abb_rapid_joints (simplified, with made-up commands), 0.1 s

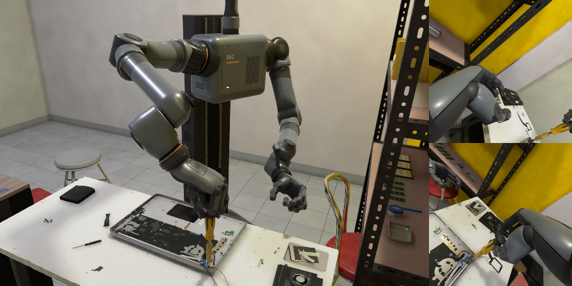R joints 69 90 -83 73 141 -51 -59, 590 -507 171, 3 4 -100, 78 62 5, 6, tips 16 31 122, 25 63 124, 6 45 63, -14 43 56. L joints 23 3 -48 81 132 21 -19, 561 -226 81, 32 -95 -4, -94 -32 9, 40, tips 16 -18 123, 26 -75 124, 6 -75 124, -13 -40 67. Torso joints 607. Camera 1070 -866 582, -73 57 -38, 61 79 1
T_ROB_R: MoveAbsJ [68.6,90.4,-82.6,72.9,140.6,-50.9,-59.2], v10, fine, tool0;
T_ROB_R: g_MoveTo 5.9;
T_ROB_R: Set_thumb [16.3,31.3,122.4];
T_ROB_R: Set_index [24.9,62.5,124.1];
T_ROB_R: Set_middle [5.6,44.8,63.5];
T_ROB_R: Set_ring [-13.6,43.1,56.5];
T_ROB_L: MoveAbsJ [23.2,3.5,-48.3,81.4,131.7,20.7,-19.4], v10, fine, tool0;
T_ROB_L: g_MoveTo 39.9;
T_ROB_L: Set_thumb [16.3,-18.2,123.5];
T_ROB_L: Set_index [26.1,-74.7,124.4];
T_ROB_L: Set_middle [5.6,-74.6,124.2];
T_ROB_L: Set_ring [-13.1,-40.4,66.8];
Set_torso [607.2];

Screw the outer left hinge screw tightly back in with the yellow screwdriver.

T_ROB_R: MoveAbsJ [70.2,94.2,-86.4,81.4,133.4,-40.6,-43.3], v400, fine, tool0;
T_ROB_R: g_MoveTo 0.0;
T_ROB_R: Set_thumb [20.0,46.0,117.6];
T_ROB_R: Set_index [24.0,48.5,118.9];
T_ROB_R: Set_ring [-13.5,43.2,56.5];
T_ROB_L: MoveAbsJ [23.3,3.4,-48.3,81.2,131.8,20.7,-19.4], v10, fine, tool0;
T_ROB_L: g_MoveTo 40.3;
T_ROB_L: Set_thumb [16.4,-18.2,123.5];
T_ROB_L: Set_index [25.6,-74.6,124.4];
T_ROB_L: Set_middle [5.6,-74.0,124.1];
T_ROB_L: Set_ring [-13.3,-40.6,66.1];
